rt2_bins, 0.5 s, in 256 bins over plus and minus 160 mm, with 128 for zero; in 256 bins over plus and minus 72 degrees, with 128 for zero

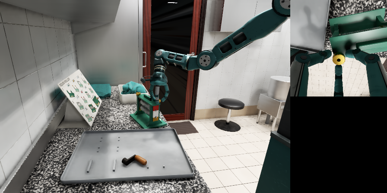R 419 364 1007, 0 0 -100, 91 -41 0, 37, tips 0 -27 152, 23 13 152, -23 13 152. Base. Camera -486 631 1358, 92 -20 -33, -20 -98 1

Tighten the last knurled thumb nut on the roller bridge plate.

0 129 127 128 128 127 96 212 128 134 127 121 124 126 134 125 126 128 128 128
